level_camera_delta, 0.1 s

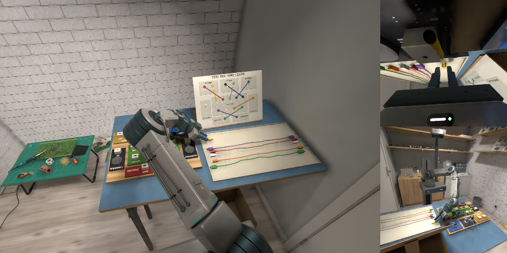R 82 713 684, 70 70 12, -18 1 98, 17. Base. Head -16 43. Camera 1549, 0 68 73, 100 0 0

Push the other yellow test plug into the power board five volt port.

R505501502501502500500 B500500500
